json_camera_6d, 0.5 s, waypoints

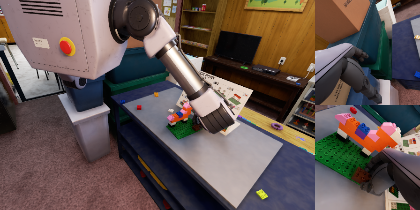R 249 128 946, -4 85 53, -49 -48 73, 25, tips 15 26 124, 22 66 125, 5 67 125, -12 42 56, -28 39 52. L -398 -337 1032, -5 84 53, -29 50 -82, 96, tips 15 12 123, 26 -105 124, 5 -106 125, -16 -106 122, -40 -102 103. Base. Camera 642, 5 -84 -53
{"right": {"position": [0.249, 0.128, 0.946], "rotation": [-0.873, 0.224, -0.433, -0.485, -0.482, 0.729], "gripper": 0.025, "thumb": [0.015, 0.026, 0.124], "index": [0.022, 0.066, 0.125], "middle": [0.005, 0.067, 0.125], "ring": [-0.012, 0.042, 0.056], "little": [-0.028, 0.039, 0.052]}, "left": {"position": [-0.398, -0.337, 1.032], "rotation": [0.956, 0.199, -0.217, -0.290, 0.499, -0.817], "gripper": 0.096, "thumb": [0.015, 0.012, 0.123], "index": [0.026, -0.105, 0.124], "middle": [0.005, -0.106, 0.125], "ring": [-0.016, -0.106, 0.122], "little": [-0.040, -0.102, 0.103]}, "base": [0.000, 0.000, 0.000]}

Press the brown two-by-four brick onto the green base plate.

{"right": {"position": [0.250, 0.129, 0.946], "rotation": [-0.873, 0.224, -0.433, -0.485, -0.482, 0.729], "gripper": 0.011, "thumb": [0.019, 0.061, 0.110], "index": [0.020, 0.046, 0.118], "middle": [0.005, 0.050, 0.118], "ring": [-0.012, 0.042, 0.056], "little": [-0.027, 0.040, 0.051]}, "left": {"position": [-0.398, -0.337, 1.032], "rotation": [0.956, 0.200, -0.217, -0.290, 0.500, -0.816], "gripper": 0.096, "thumb": [0.015, 0.012, 0.123], "index": [0.026, -0.105, 0.124], "middle": [0.005, -0.106, 0.125], "ring": [-0.016, -0.106, 0.122], "little": [-0.040, -0.102, 0.103]}, "base": [0.000, 0.000, 0.000]}
